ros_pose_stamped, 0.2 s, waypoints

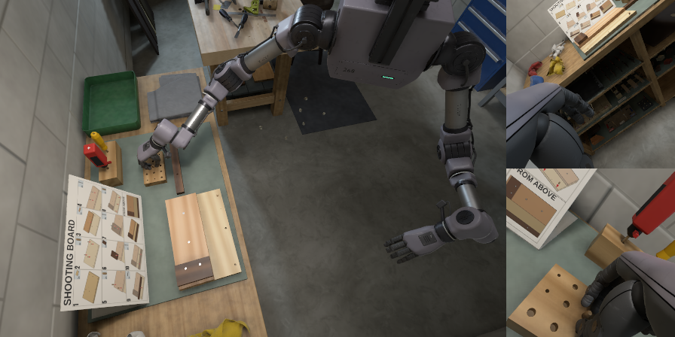R 362 -748 55, 0 0 -100, 47 -88 0, 15, tips 15 31 125, 22 62 125, 5 61 125, -11 40 66, -27 38 60. L 488 249 161, 0 0 -100, -47 88 0, 88, tips 15 5 124, 25 -98 126, 5 -98 125, -15 -99 122, -38 -94 107. Base. Camera 856 -208 1109, -49 -10 -87, -24 97 2
right_pose: {position: {x: 0.3625, y: -0.7480, z: 0.0550}, orientation: {x: -0.970, y: -0.243, z: 0.000, w: 0.001}}
right_gripper: {position: 0.0151}
right_thumb: {thumb_x: 0.0154, thumb_y: 0.0315, thumb_z: 0.1247}
right_index: {index_x: 0.0218, index_y: 0.0617, index_z: 0.1251}
right_middle: {middle_x: 0.0050, middle_y: 0.0614, middle_z: 0.1253}
right_ring: {ring_x: -0.0113, ring_y: 0.0400, ring_z: 0.0658}
right_little: {little_x: -0.0270, little_y: 0.0376, little_z: 0.0595}
left_pose: {position: {x: 0.4881, y: 0.2493, z: 0.1613}, orientation: {x: 0.241, y: -0.971, z: 0.001, w: 0.001}}
left_gripper: {position: 0.0881}
left_thumb: {thumb_x: 0.0148, thumb_y: 0.0049, thumb_z: 0.1242}
left_index: {index_x: 0.0252, index_y: -0.0981, index_z: 0.1256}
left_middle: {middle_x: 0.0050, middle_y: -0.0983, middle_z: 0.1253}
left_ring: {ring_x: -0.0154, ring_y: -0.0989, ring_z: 0.1218}
left_little: {little_x: -0.0379, little_y: -0.0936, little_z: 0.1073}
base: {forward: 0.0000, left: 0.0000, turn_left: 0.000}

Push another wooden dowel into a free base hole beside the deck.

right_pose: {position: {x: 0.3622, y: -0.7480, z: 0.0544}, orientation: {x: -0.970, y: -0.242, z: 0.000, w: 0.000}}
right_gripper: {position: 0.0134}
right_thumb: {thumb_x: 0.0144, thumb_y: 0.0335, thumb_z: 0.1247}
right_index: {index_x: 0.0220, index_y: 0.0620, index_z: 0.1252}
right_middle: {middle_x: 0.0050, middle_y: 0.0604, middle_z: 0.1253}
right_ring: {ring_x: -0.0115, ring_y: 0.0405, ring_z: 0.0657}
right_little: {little_x: -0.0273, little_y: 0.0373, little_z: 0.0591}
left_pose: {position: {x: 0.4880, y: 0.2495, z: 0.1614}, orientation: {x: 0.241, y: -0.971, z: 0.001, w: 0.001}}
left_gripper: {position: 0.0882}
left_thumb: {thumb_x: 0.0154, thumb_y: 0.0043, thumb_z: 0.1246}
left_index: {index_x: 0.0248, index_y: -0.0976, index_z: 0.1256}
left_middle: {middle_x: 0.0050, middle_y: -0.0984, middle_z: 0.1257}
left_ring: {ring_x: -0.0150, ring_y: -0.0985, ring_z: 0.1217}
left_little: {little_x: -0.0386, little_y: -0.0962, little_z: 0.1059}
base: {forward: 0.0001, left: -0.0001, turn_left: 0.000}
